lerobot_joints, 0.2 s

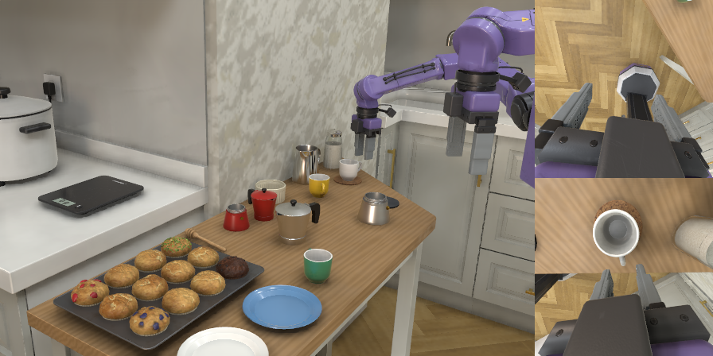R joints 166 70 -3 91 -45 -86 -2, 446 -548 83, 1 0 -100, 44 -90 0, 38. L joints 170 25 19 97 3 -98 51, 463 251 322, 0 0 -100, 0 -100 0, 94. Torso joints 730. Base. Camera 878 1177 619, -7 -94 -34, -100 7 1
{"right_j1.pos": 166.0, "right_j2.pos": 70.1, "right_j3.pos": -3.3, "right_j4.pos": 91.1, "right_j5.pos": -45.1, "right_j6.pos": -85.6, "right_j7.pos": -1.7, "right_grip.pos": 40, "left_j1.pos": 169.6, "left_j2.pos": 24.8, "left_j3.pos": 19.4, "left_j4.pos": 97.3, "left_j5.pos": 2.9, "left_j6.pos": -97.9, "left_j7.pos": 50.8, "left_grip.pos": 100, "t1.pos": 730.2, "forward.pos": 0.0, "left.pos": 0.0, "turn_left.pos": 0.0}

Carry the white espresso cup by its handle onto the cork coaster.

{"right_j1.pos": 169.7, "right_j2.pos": 55.8, "right_j3.pos": -14.7, "right_j4.pos": 92.5, "right_j5.pos": -32.6, "right_j6.pos": -78.2, "right_j7.pos": -11.0, "right_grip.pos": 40, "left_j1.pos": 169.6, "left_j2.pos": 24.9, "left_j3.pos": 19.3, "left_j4.pos": 97.4, "left_j5.pos": 2.7, "left_j6.pos": -97.7, "left_j7.pos": 50.7, "left_grip.pos": 100, "t1.pos": 730.9, "forward.pos": 0.2, "left.pos": 0.0, "turn_left.pos": 0.0}
